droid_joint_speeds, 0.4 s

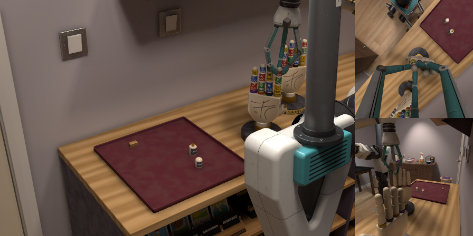R joints 140 73 -111 108 113 -105 26, 491 -427 250, -3 9 -100, 98 18 -2, 12, tips 0 -12 198, 14 4 199, -7 8 197. Torso joints 264. Base. Camera -454 647 873, 71 -51 -49, -59 -81 -1

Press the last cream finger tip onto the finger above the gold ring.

[0.00, 0.00, 0.00, 0.00, 0.00, 0.00, 0.00, 0.89, 0.000, -0.058, 0.017, 0.077, 0.037, 0.031, -0.062, 0.045, 0.028, 0.000, 0.000, 0.000, 0.000]
